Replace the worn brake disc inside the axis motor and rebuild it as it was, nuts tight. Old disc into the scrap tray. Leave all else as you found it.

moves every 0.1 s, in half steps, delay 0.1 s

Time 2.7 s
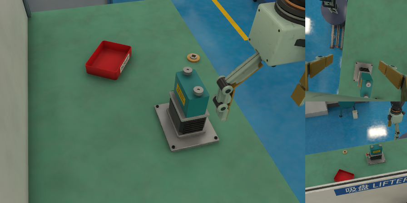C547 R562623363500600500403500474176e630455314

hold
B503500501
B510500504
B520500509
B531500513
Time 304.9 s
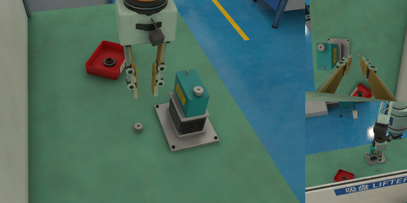C547 R498640394501600499403501476039e575469370

R488568501501434502500
R491568502501434502500
R494568499500434503500
R496566501500434503500
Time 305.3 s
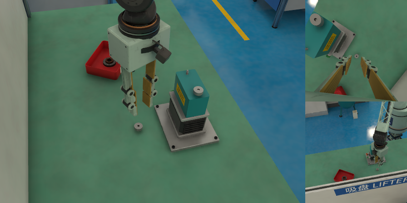C547 R495655394501600500427501432041e566479373

R498558501501444502500
R498540501501460502500
R500522500501476502500
hold
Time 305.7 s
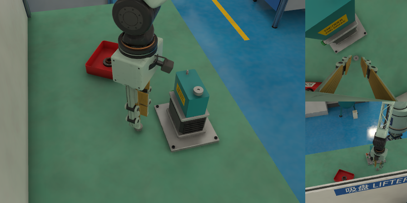C547 R495667394501600500461500408041e560487374

R500502500
hold
hold
hold
hold
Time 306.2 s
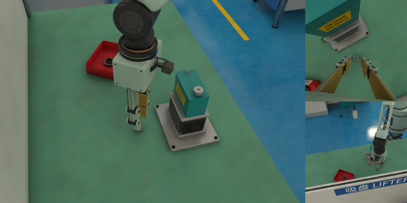C547 R495668394500600500465500406041e560487374

R500502500
hold
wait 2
R500510500
R500522500498498501500
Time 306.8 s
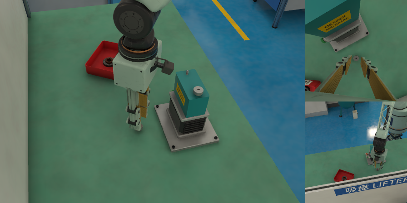C547 R495668394500600500465500406041e560487374

R500532500
R500534500
R499528498
R500518500
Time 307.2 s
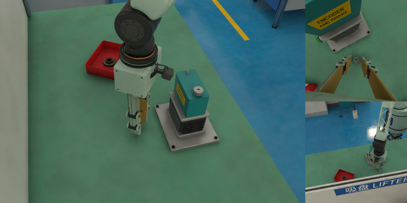C547 R495674394500600500465500406041e557491376

R500508500
hold
R500500500
hold
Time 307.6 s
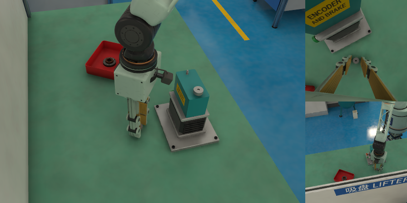C547 R495677394500600500465500406041e556493376

R500500500500500500478
hold
hold
hold
hold
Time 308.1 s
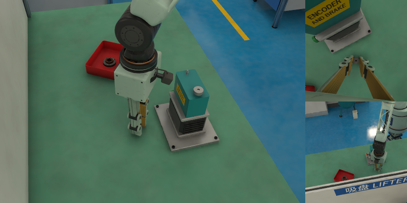C547 R495677394500600500465500406024e556493376

hold
R500496500500500500494
R500482500500498500500
R500466500500490500500
R503450500502470499500
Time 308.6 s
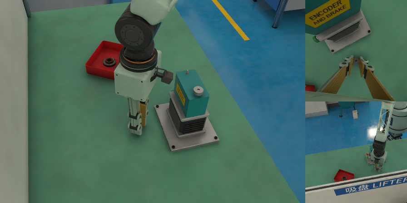C547 R495675394500600500466500406024e557492376

R503440500502448499500
R504432502500438500500
R505432504499434498500
R508432504500434497500
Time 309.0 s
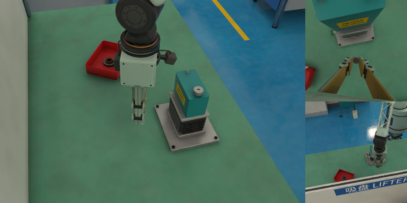C547 R495663394499600501499501400024e563483374

R508432504500434497500
R512434506499434498500
R513434507499434498500
R517434509499434498500
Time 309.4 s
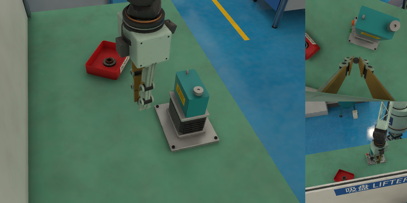C547 R497648395499600500548501412024e571474372

R522436508502432499500
R524440512502432499500
R531440514500434497500
R536444517500434497500
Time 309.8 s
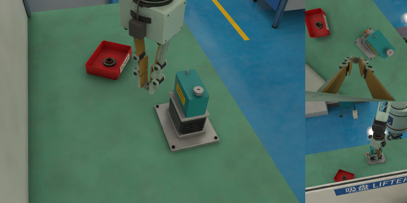C547 R502634397499600501585501447024e581464371

R537448519499434498500
R543454520500434497500
R550460522500434497500
R555470526500432497500
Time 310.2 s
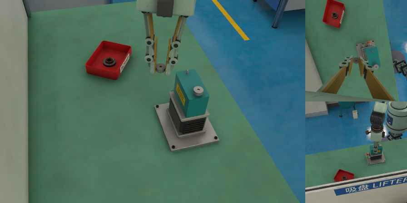C547 R510623401499600500600501495024e591456372

R559482528500434497500
R552500525500436497500
R547514522500440497500
R533528517500442497500
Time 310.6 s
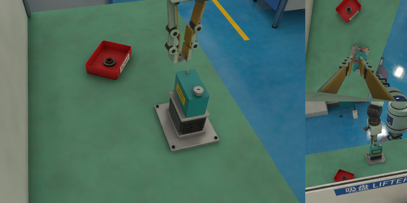C547 R522619407499600500590501543024e600451374

R524532512502448499500
R512534506502460499500
R504530502502476499500
R500518500502488499500
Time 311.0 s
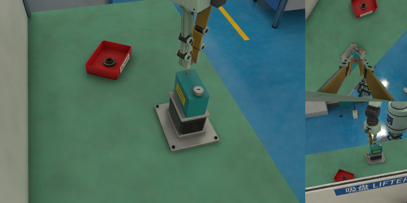C547 R528625410500600500567501574024e599452377

hold
hold
hold
hold
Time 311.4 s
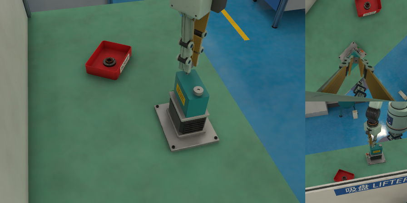C547 R528628409500600500563500578024e598453377

R500504500
R500508500
R500510500
R500510500
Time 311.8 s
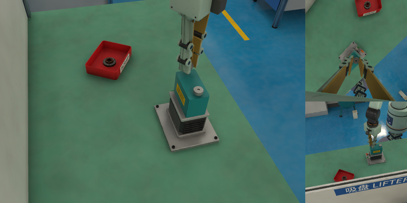C547 R528629409500600500563500577024e597454377

R500510500
R500510500
R500510500
R500510500
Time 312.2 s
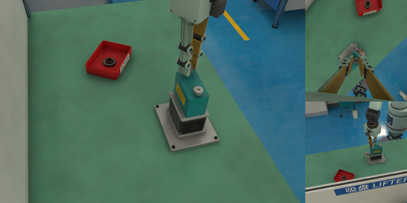C547 R528631410500600500563500577024e596455378

R500510500
R500510500
hold
hold
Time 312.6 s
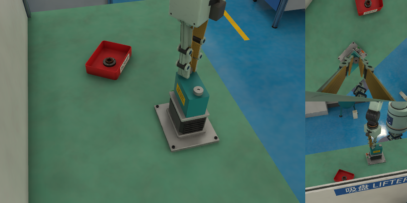C547 R528632409500600500563500577024e595456378

R500504500
R500502500500506500500
R500502500500534500500
R500502500500566500500
R500502500500580500500
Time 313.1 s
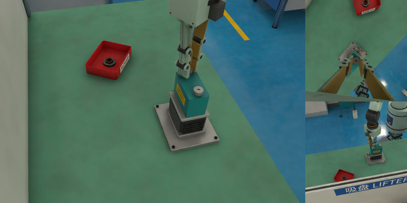C547 R528632409500600500571500570024e595456378

R500502500498582501500
R500502500500582500500
R500502500500582500500
R500502500500582500500
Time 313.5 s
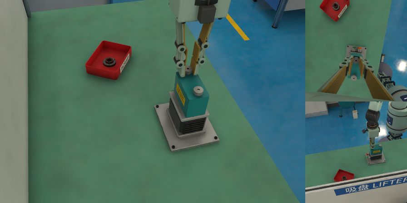C547 R528632409500600500599500517024e595456379

R500502500500580500500
R500502500500580500500
R500502500500582500500
R500502500500580500500
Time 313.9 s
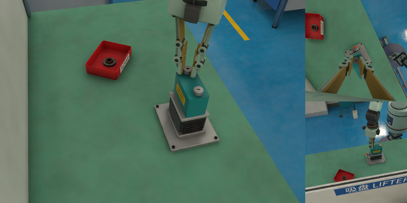C547 R528632409500600500590500457024e595456379

R500502500501580502500
R500502500500582500500
R500502500500582500500
R500502500500580500500
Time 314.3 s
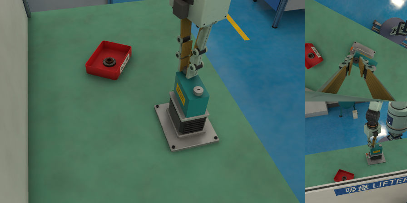C547 R528633409500600500549500413024e595456379

R500502500500580500500
R500502500500580500500
R500502500500580500500
R500502500500582500500
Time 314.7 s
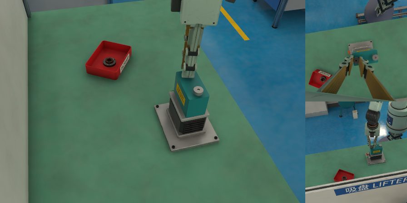C547 R528633409500600500490500401024e595456379

R500502500500582500500
R500502500500580500500
R500502500500580500500
R500502500501580502500
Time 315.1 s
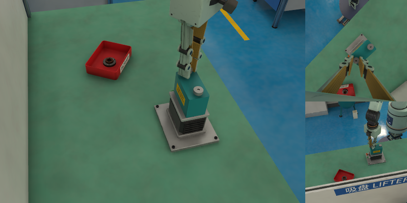C547 R528633409500600500434500425024e595456379

R500502500500580500500
R500502500500582500500
R500502500498582501500
R500502500500580500500
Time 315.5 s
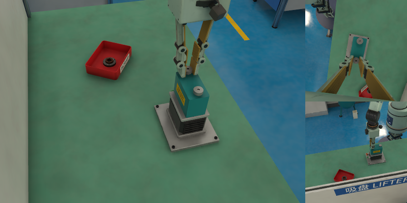C547 R528633409500600500403500477024e595456378

R500502500500580500500
R500500500500580500500
R500500500498582501500
R500500500500582500500
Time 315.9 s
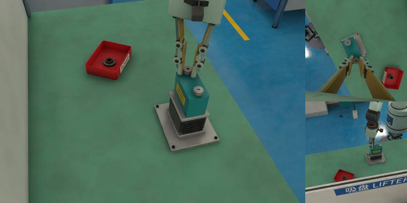C547 R528633409500600500407500537024e595456379

R500500500500580500500
R500500500500580500500
R500500500501580502500
R500502500500582500500
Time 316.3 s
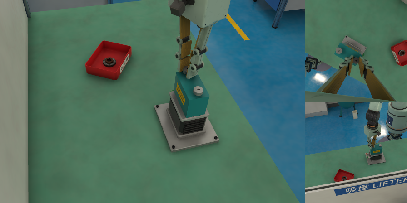C547 R528633409500600500445500584024e595456379

R500500500500582500500
R500500500500580500500
R500502500500570500510
R500502500500540500508
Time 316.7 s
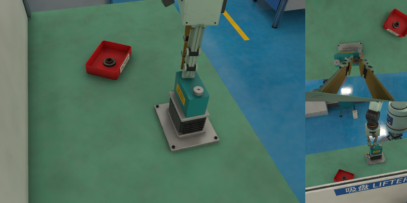C547 R528633409500600500504500600024e595456379

hold
R500500500
R500498500500490500500
R500498500500460500500
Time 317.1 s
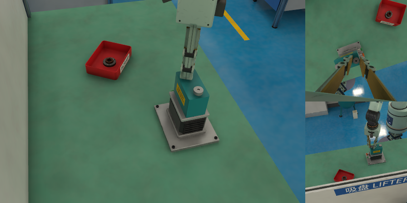C547 R528633409500600500522500598032e594456379

R500500500500432500500
R500500500500420500500
R500498500500420500500
R500498500500422500500
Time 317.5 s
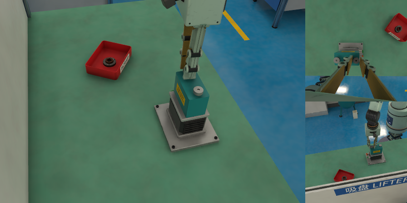C547 R528633409500600500479500598032e595456379

R500500500500420500500
R500502500500420500500
R500500500500420500500
R500500500500422500500
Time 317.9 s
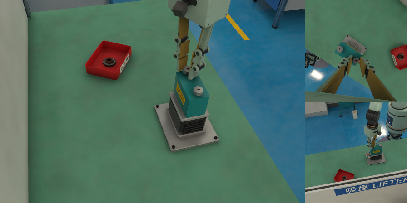C547 R528633409500600500427500568032e595456378

R500500500500422500500
R500500500500420500500
R500500500500420500500
R500500500500422500500
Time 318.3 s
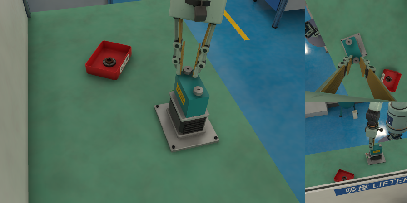C547 R528633409500600500401500515032e595455378

R500500500500422500500
R500500500500420500500
R500500500500420500500
R500500500500422500500
